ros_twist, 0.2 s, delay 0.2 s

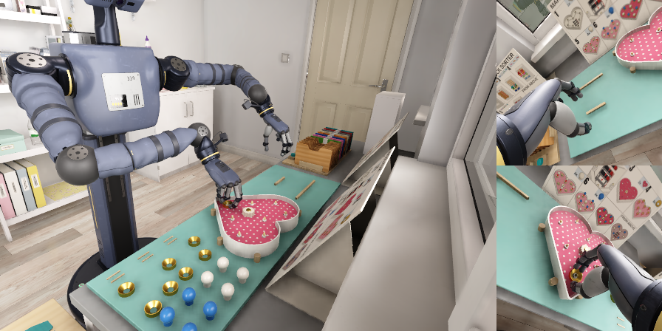R 509 96 55, 0 0 -100, 99 13 0, 24, tips 14 26 124, 23 65 125, 6 65 125, -10 43 56, -22 42 51. L 465 393 142, 0 0 -100, -99 -14 0, 56, tips 15 -11 124, 24 -82 126, 6 -82 125, -10 -40 66, -22 -39 59. Base. Camera 1021 -438 489, -59 71 -39, 76 65 6

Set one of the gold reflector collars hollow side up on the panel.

right_twist: {linear: {x: 0.000, y: 0.000, z: 0.003}, angular: {x: 0.00, y: 0.00, z: 0.00}}
right_gripper: {position: 0.029}
right_thumb: {thumb_x: 0.000, thumb_y: -0.020, thumb_z: 0.001}
right_index: {index_x: 0.000, index_y: 0.020, index_z: 0.002}
right_middle: {middle_x: 0.000, middle_y: 0.015, middle_z: 0.002}
right_ring: {ring_x: 0.000, ring_y: 0.000, ring_z: 0.000}
right_little: {little_x: 0.000, little_y: 0.000, little_z: 0.000}
left_twist: {linear: {x: 0.000, y: 0.000, z: 0.000}, angular: {x: 0.00, y: 0.00, z: 0.00}}
left_gripper: {position: 0.056}
left_thumb: {thumb_x: 0.000, thumb_y: 0.000, thumb_z: 0.000}
left_index: {index_x: 0.000, index_y: 0.000, index_z: 0.000}
left_middle: {middle_x: 0.000, middle_y: 0.000, middle_z: 0.000}
left_ring: {ring_x: 0.000, ring_y: 0.000, ring_z: 0.000}
left_little: {little_x: 0.000, little_y: 0.000, little_z: 0.000}
cmd_vel: {linear: {x: 0.000, y: 0.000}, angular: {z: 0.00}}
